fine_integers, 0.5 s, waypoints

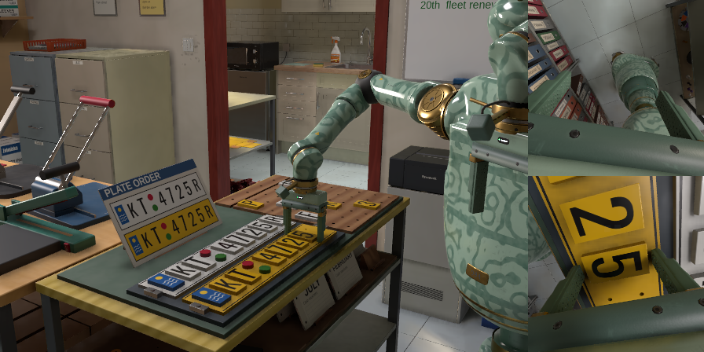R 288 -486 45, 1 1 -100, 57 -82 0, 88. L 364 266 357, 0 0 -100, 0 -100 0, 110. Base. Camera 939 810 629, -37 -89 -28, -92 38 -1
28837,-48575,4501,-29936,-9270,-223,8794,36429,26611,35695,31412,-1,-36,11000,0,0,0

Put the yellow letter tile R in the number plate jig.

28614,-48801,5971,-30094,-9203,-272,8794,36443,26620,35679,31406,10,-7,11000,-47,66,-1
